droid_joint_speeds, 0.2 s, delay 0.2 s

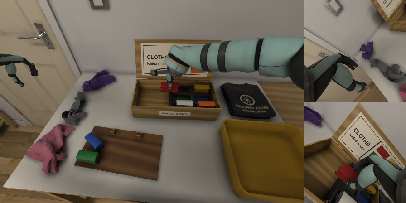R joints 110 32 -104 74 -122 62 -120, 640 -20 162, 0 0 -100, 100 2 0, 28, tips 13 20 104, 18 60 105, 3 60 105. L joints 58 98 -48 85 117 -63 18, 540 509 243, 0 0 -100, -100 7 0, 50, tips 13 -8 105, 18 -70 106, 4 -70 105. Torso joints 220. Base. Head 5 38. Camera 160 10 563, 68 7 -73, 9 -100 -1

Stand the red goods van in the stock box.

[-0.25, -0.09, 0.14, -0.80, 0.43, -0.22, -0.85, 0.84, 0.000, 0.000, 0.000, 0.000, 0.000, 0.000, 0.000, 0.000, 0.000, 0.00, 0.00, 0.00, 0.00, 0.00, 0.00, 0.00, 0.38, 0.000, 0.000, 0.000, 0.000, 0.000, 0.000, 0.000, 0.000, 0.000, 0.000, 0.000, 0.000, 0.00, 0.00, 0.00]
